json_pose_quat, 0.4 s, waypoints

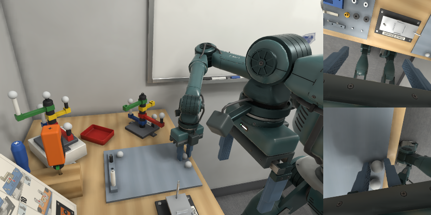R 359 -264 23, 0 -1 -100, -96 -27 0, 29. L 414 78 271, 0 0 -100, 0 -100 0, 110. Base. Camera 645 306 555, -28 -84 -47, -96 29 5
{"right": {"position": [0.359, -0.264, 0.023], "rotation": [0.003, 0.796, -0.606, 0.003], "gripper": 0.029}, "left": {"position": [0.414, 0.078, 0.271], "rotation": [0.000, 1.000, 0.000, 0.000], "gripper": 0.110}, "base": [0.000, 0.000, 0.000]}

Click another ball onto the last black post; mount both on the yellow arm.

{"right": {"position": [0.359, -0.264, 0.024], "gripper": 0.000}}
